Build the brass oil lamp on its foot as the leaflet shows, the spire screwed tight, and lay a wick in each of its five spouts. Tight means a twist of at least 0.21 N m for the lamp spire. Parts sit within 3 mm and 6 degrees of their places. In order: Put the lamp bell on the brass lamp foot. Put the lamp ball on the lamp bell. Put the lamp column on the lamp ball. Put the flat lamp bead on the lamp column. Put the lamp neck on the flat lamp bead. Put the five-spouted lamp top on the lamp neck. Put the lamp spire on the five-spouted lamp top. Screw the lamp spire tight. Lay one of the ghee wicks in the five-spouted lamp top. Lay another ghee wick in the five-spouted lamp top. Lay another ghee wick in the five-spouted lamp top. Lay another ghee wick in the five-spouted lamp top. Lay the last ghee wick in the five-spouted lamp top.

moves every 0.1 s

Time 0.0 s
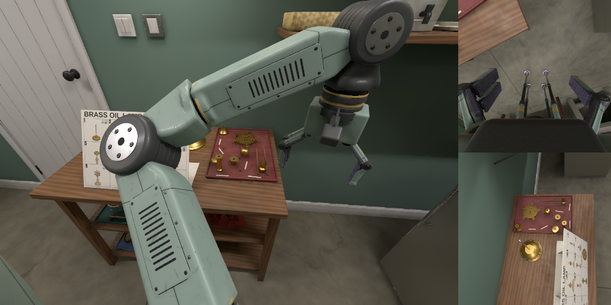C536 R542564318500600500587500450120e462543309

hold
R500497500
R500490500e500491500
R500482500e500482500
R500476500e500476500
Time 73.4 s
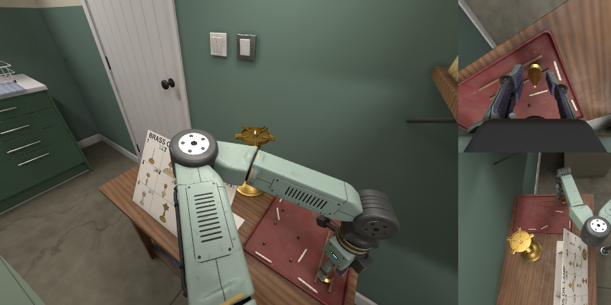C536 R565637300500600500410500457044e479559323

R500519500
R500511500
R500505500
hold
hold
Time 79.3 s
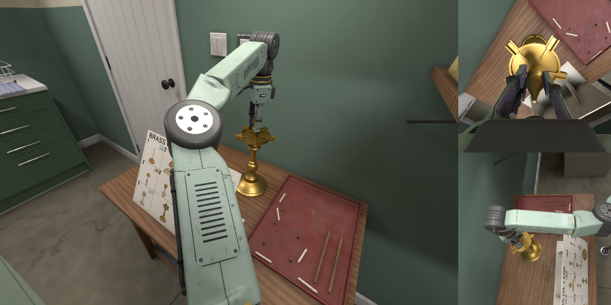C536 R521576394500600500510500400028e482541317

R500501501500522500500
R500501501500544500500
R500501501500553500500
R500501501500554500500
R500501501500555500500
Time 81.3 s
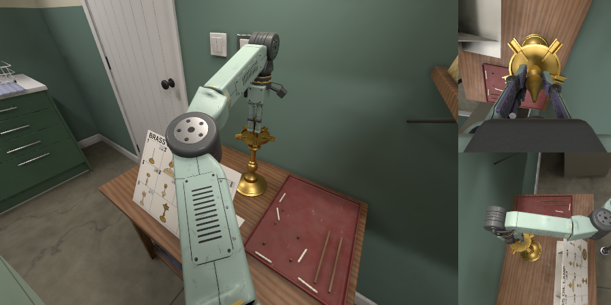C536 R521577394500600500549500587028e482548320

R500501501500556500500
R500501501500556500500
R500501501500554500500
R500501501500555500500
R500501501500555500500
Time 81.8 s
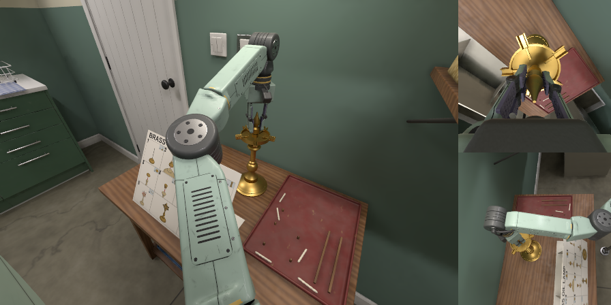C536 R521577394500600500600500506028e481549321

R500501501500551500500
R500501501500533500500
R500501501500513500500
hold
hold
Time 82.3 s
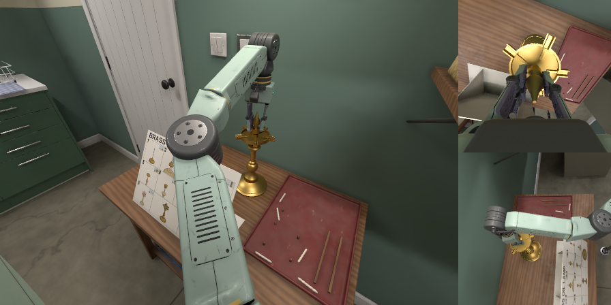C536 R521577394500600500594500466028e481549321

R500501501500499500515
R500501501500499500510
hold
hold
R500500500500496500500
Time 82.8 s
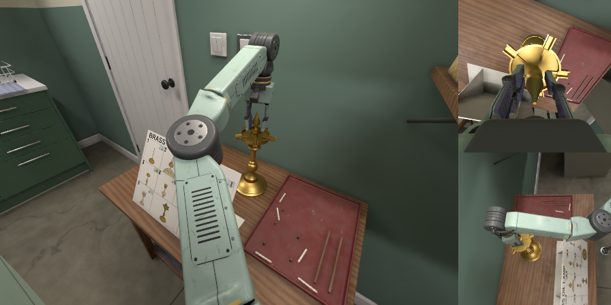C536 R521577395500600500595500467038e482549321

R500500500500477500500
R500500500500456500500
R500500500500445500500
R500500500500443500500
R500500500500443500500
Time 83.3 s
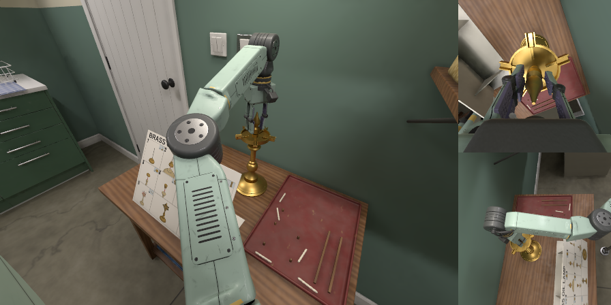C536 R521577395500600500587500548038e482548321

R500500500501443500500
R500500500501443500500
R500501500500443500500
R500501500500442500500
R500501500500443500500e500501501
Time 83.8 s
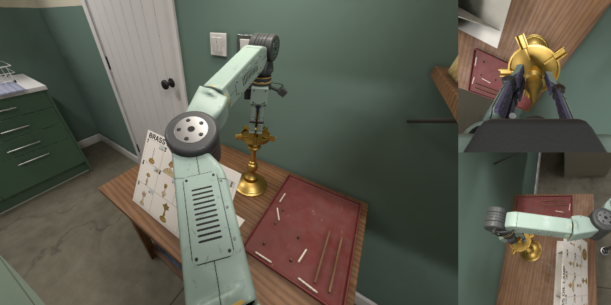C536 R521577395499600500504500600038e481547320

R500500499500443500500
R500500500500442500500
R500500500500443500500
R500500500500442500500
R500500500500443500500
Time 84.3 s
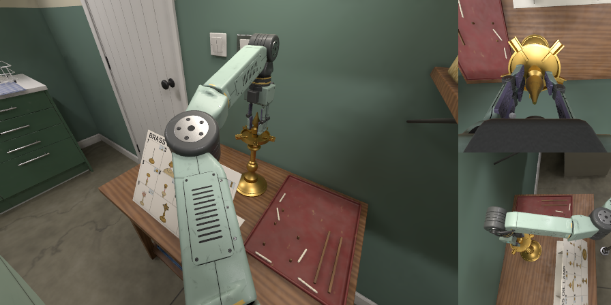C536 R521577394500600499416500554038e481547320

R500500500500442500500
R500500500501443500500
R500501500501442500500
R500501500500443500500
R500501500500442500500
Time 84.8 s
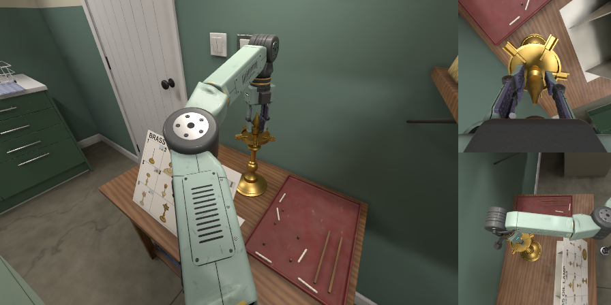C536 R521578394500600500411500455038e481545319

R500500500500442500500
R500500500500443500500
R500500500500442500500
R500501500500442500500
R500500500500443500500
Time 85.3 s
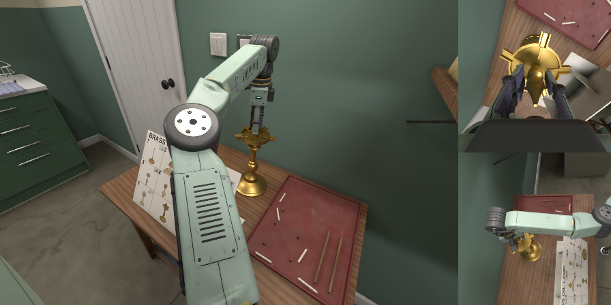C536 R521578394500600500493500400038e481542318

R500500500500445500500
R500500500500466500500
R500500500500486500500
hold
R500500500500500500462
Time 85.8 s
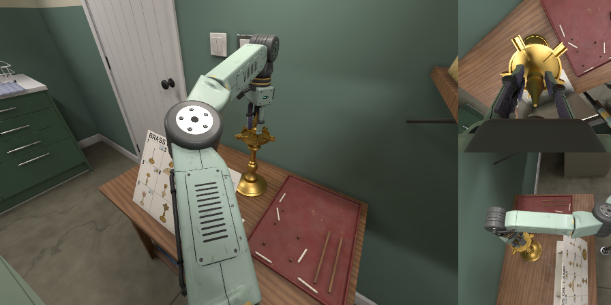C536 R521578395500600500534500406038e482541317

hold
hold
hold
hold
hold
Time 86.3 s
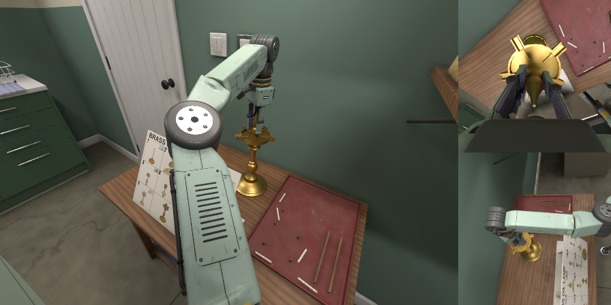C536 R521578394500600500534500406028e481541317

R499500501501504500500
R499500501501523500500
R499500501500544500500
R499500501500555500500
R500500501500559500500
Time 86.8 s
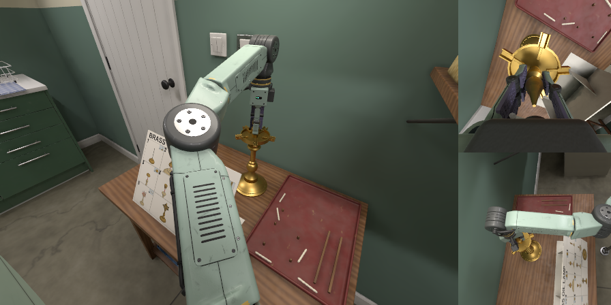C536 R521578394500600500473500404028e481542318

R500500501500559500500
R500500501500558499500
R500500501500559499500
R500500501500558500500
R500500501501558500500
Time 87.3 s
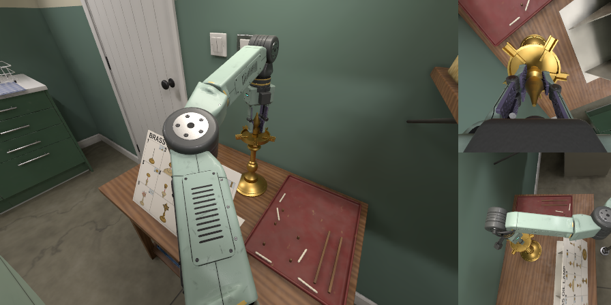C536 R521578394500600500403500474028e481545319

R500500501500559500500
R500500501500558500500
R501500501500558500500
R501500501500557499500
R501500501500558499500
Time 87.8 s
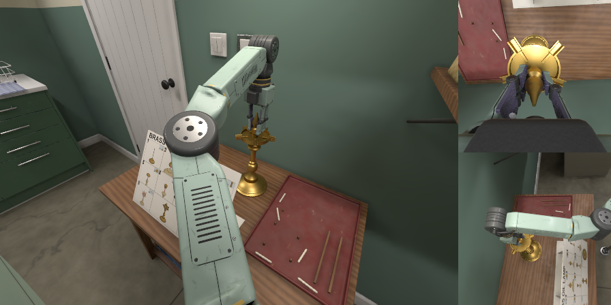C536 R521578394500600500429500570028e481547320

R501500501500558500500
R501500500500558500500
R501500500500558499500
R501500500500559499500
R500500500500559500500
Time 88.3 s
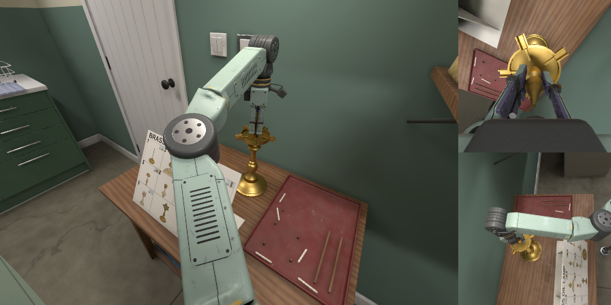C536 R521578394500600500525500597028e480548320

R500500500500558500500
R500500500499557500500
R500500500500557500500
R500500500500558500500
R500500500500557500500
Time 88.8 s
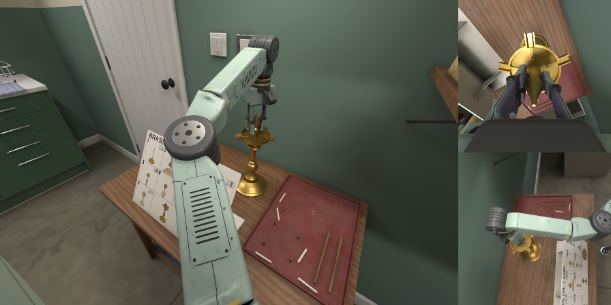C536 R521578394500600500596500527028e480549321

R500500500500558500500
R500500500500553500500
R500500500500534500500
hold
hold
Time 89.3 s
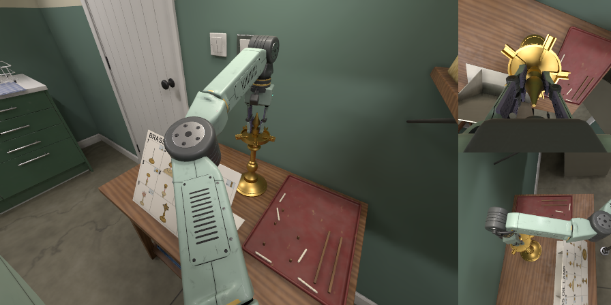C536 R521578394500600500594500467028e480550321

hold
R499499500500500500515
R499499500500500500510
hold
hold
R501501500500488500500
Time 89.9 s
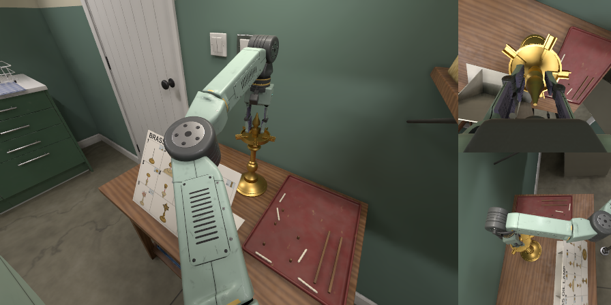C536 R521578394500600500594500467038e480550321

R500501500500466500500
R500500500500449500500
R500499500500443500500
R501500500500442500500
R500500500500442500500
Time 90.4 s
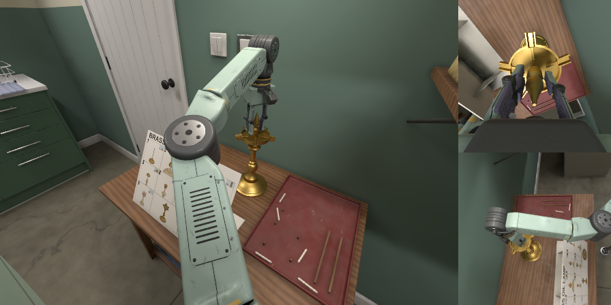C536 R521578394500600500592500539038e481549320

R500500500500443500500
R500499500500442500500
R500500500500444500500e501501501
R500500500500442500500
R500501500500442500500
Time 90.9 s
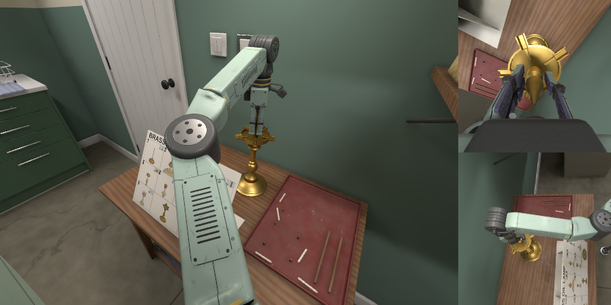C536 R521578394500600500503500600038e481549320

R500500500500443500500
R500500500500443500500
R499500500500443500500
R500500500500442500500
R500500500500443500500
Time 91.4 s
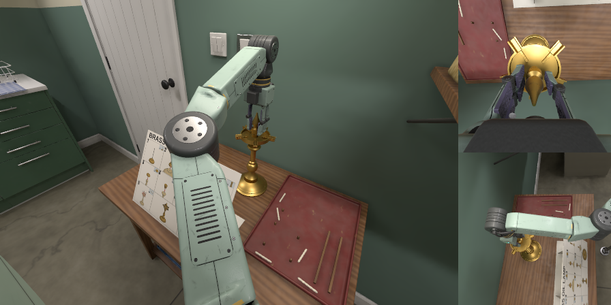C536 R521578394500600499416500554038e481547320

R500500500500443500500
R500499500500443500500
R500499500500443500500
R500500500500442500500
R500501500500442500500
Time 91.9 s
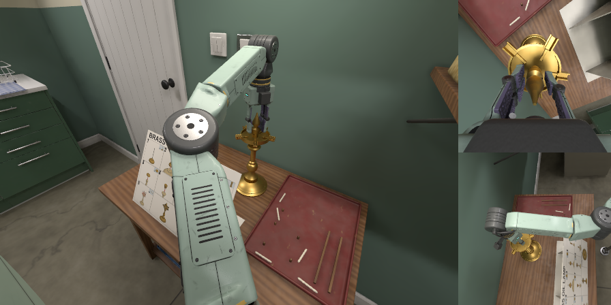C536 R521578394500600500406500465038e481545319

R500500500500441500500
R500500500500443501500
R500500500500442500500
R500500500500443500500
R499499500500443500500
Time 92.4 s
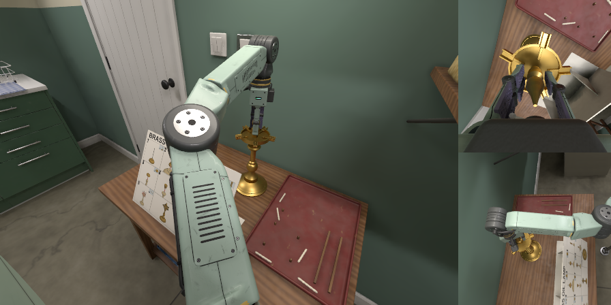C536 R521578394500600500483500402038e481542318

R500499500500454500500
R500500500500477500500
R500501500500494500500
hold
R500500500500500500462
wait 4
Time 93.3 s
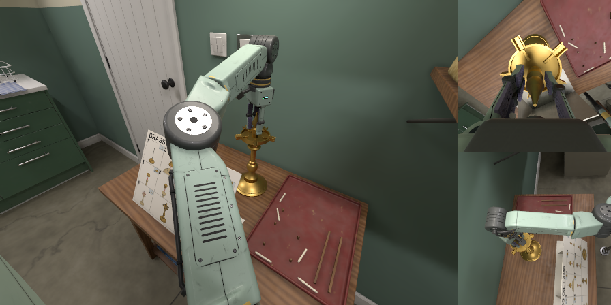C536 R521578394500600500534500406038e481541317

hold
hold
hold
hold
hold
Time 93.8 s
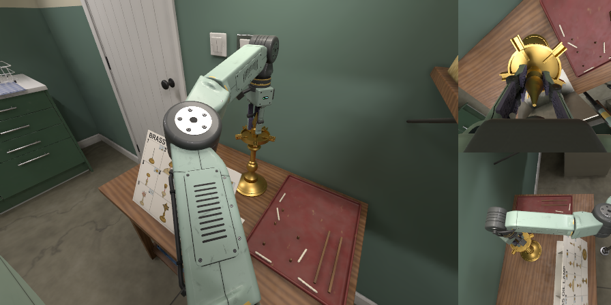C536 R521578394500600500534500406028e481541317

hold
hold
R500500501500513500500
R500500501500535500500
R500500501500551500500
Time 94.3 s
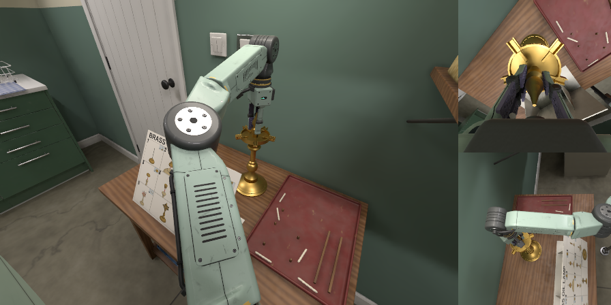C536 R521578394500600500513500401028e481542318

R500500501500557500500
R500500501500557500500
R500500501500558499500
R500500501500558499500
R500500501500558500500
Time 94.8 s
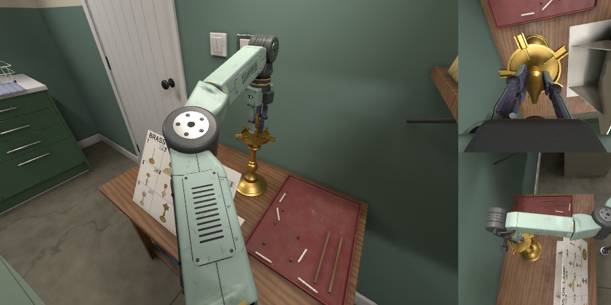C536 R521578394500600500422500437028e481544319

R500500501501558500500
R500500501500558500500
R500500501500559500500
R500500501500558500500
R500500501500558500500
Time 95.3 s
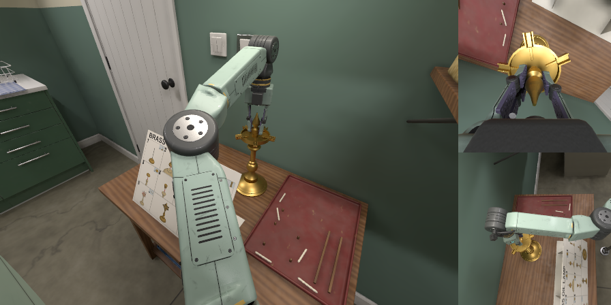C536 R521578394500600500406500535028e481546319

R500500500500558499500
R500500500500559499500
R500500500500559500500
R500500500500557500500
R500500500500557500500
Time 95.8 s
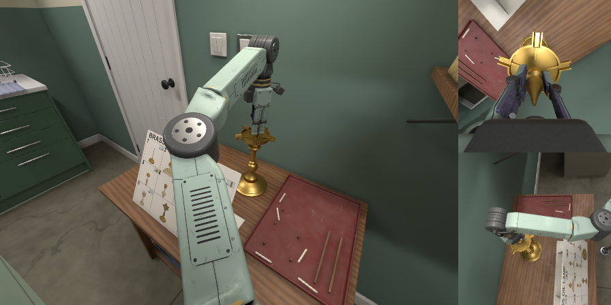C536 R521578394500600500483500598028e480548320

R500500500500559500500
R500500500500557500500
R500500500499557500500
R500500500499558500500
R500500500500558500500
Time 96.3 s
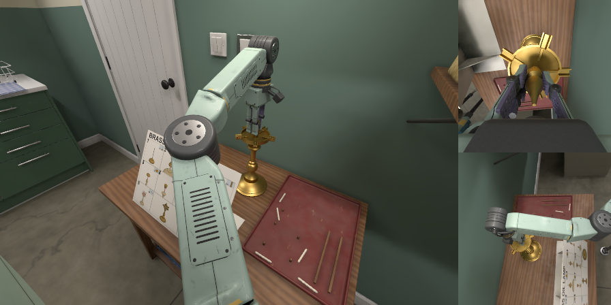C536 R521579394500600500576500565028e480549320

R500500500500558500500
R500500500500557500500
R500500500500558500500
R500500501500545500500
R500500501500524500500
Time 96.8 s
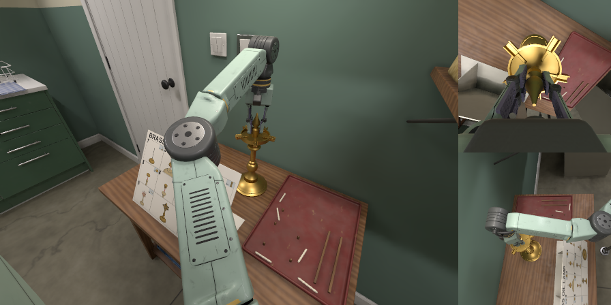C536 R521579394500600500596500473028e480550321

hold
hold
R500500501500500500514
R500500501500500500510
R500500500
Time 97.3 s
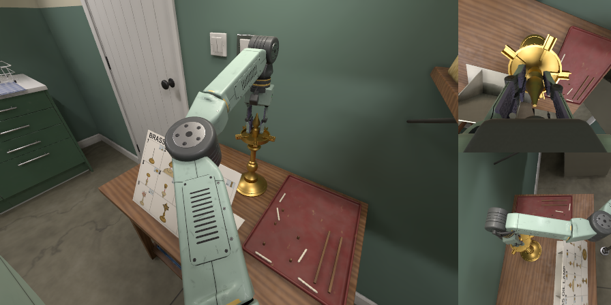C536 R521579395500600500594500466035e481550321

hold
R500499500500496500500
R500500500500476500500
R500500500500455500500
R500500500500444500500
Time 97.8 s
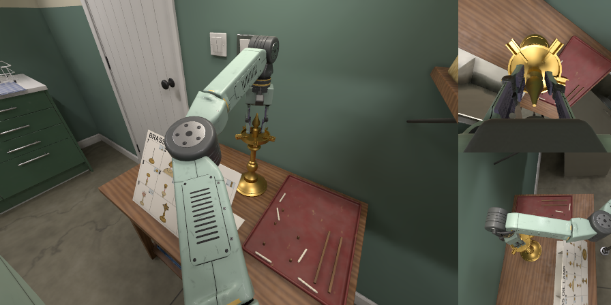C536 R521579394500600500600500498038e481550321

R500500500500442500500
R500500500500442500500
R500500500500443500500
R500500500500443500500
R500500500500442500500e500501501
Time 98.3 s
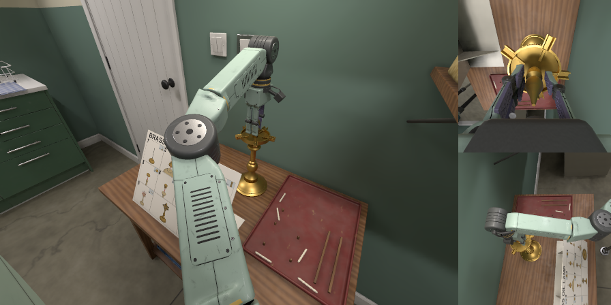C536 R521579395500600500561500579038e481549320

R500500500500442500500
R500500500500442500500
R500500500500442501500
R500499500500442500500
R500500500500442500500
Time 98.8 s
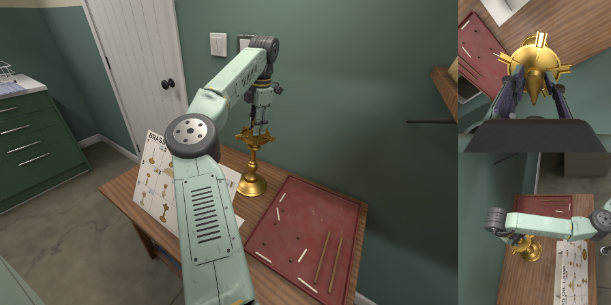C536 R521579395500600500454500589038e481548320

R499500500500442500500
R500500500500443500500
R500500500500443500500
R500500500500443500500
R500500500500442500500
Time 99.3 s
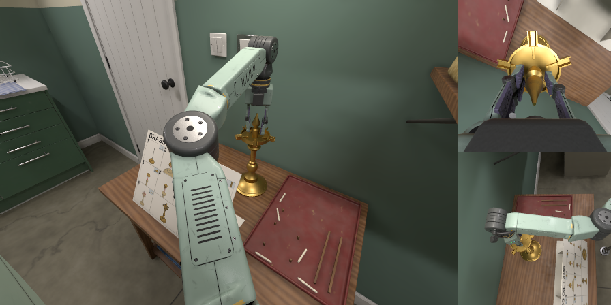C536 R521579395500600500400500506038e480546319

R500500500500442500500
R500500500500443501500
R500500500500442500500
R500500500500442500500
R499500500500441500500
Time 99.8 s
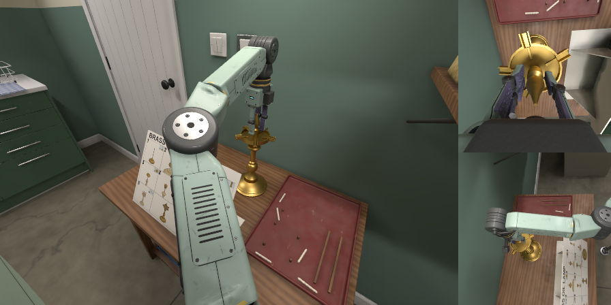C536 R521579395500600500445500417038e480544318

R500499500500443500500
R500500500500442500500
R500500500500446500500
R500500500500466500500
R500500500500487500500
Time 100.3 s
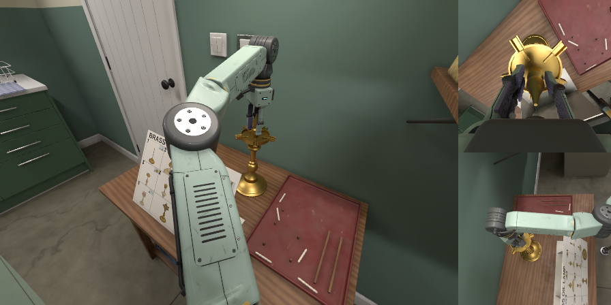C536 R521579395500600500530500404038e481542317

hold
R500500500500500500462
hold
hold
hold
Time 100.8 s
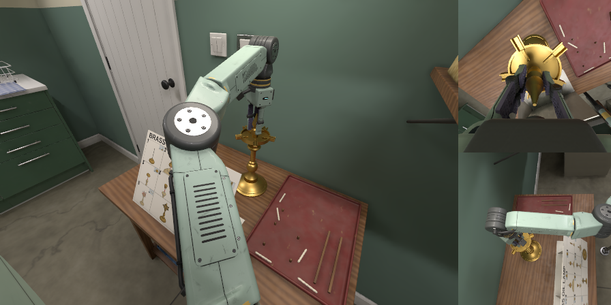C536 R521579394500600500534500406028e481542317

hold
hold
R500500501500504500500
R500500501500523500500
R500500501500544500500
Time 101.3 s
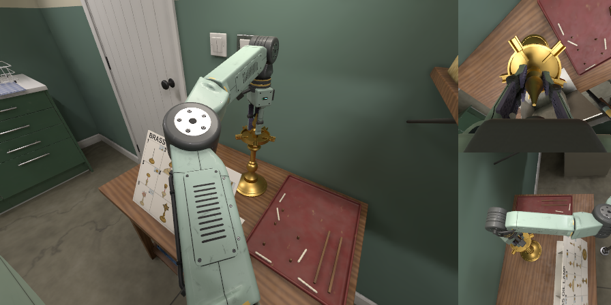C536 R521579394500600500522500403028e481542318

R499500501500556500500
R500500501500559500500
R500500501500559500500
R500500501500558500500
R500500501500557500500
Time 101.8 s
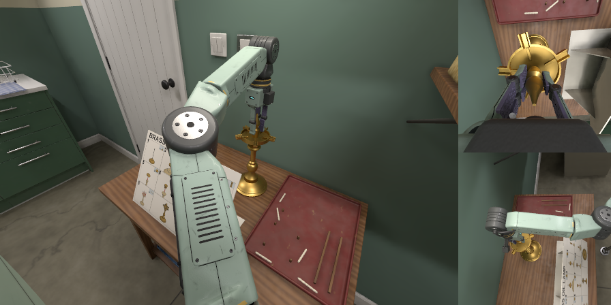C536 R521579394500600500429500430028e480544318

R500500501500558500500
R500500501500559500500
R500500501500559500500
R500500501500558500500
R501500501500557500500
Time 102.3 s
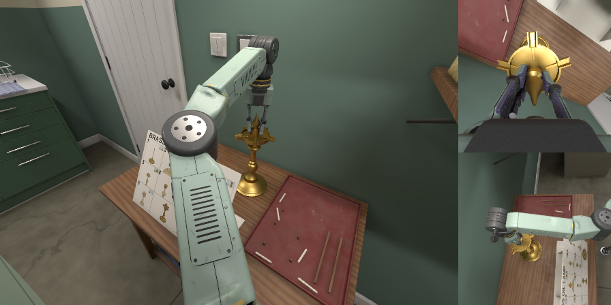C536 R521579394500600500403500525028e480546319

R501500501500559500500
R501500501500558500500
R501500501500558500500
R501500500500559500500
R501500500499558500500
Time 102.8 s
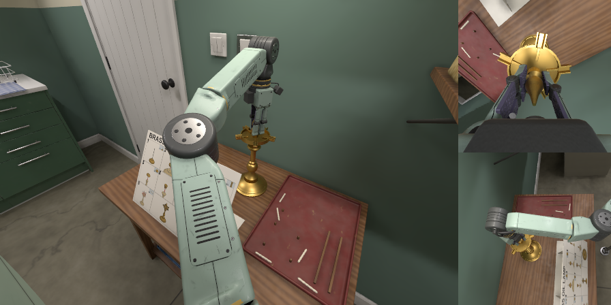C536 R521579394500600500473500596028e480548320

R500500500499558500500
R500500500499558500500
R500500500499557500500
R500500500499557500500
R500500500499557500500
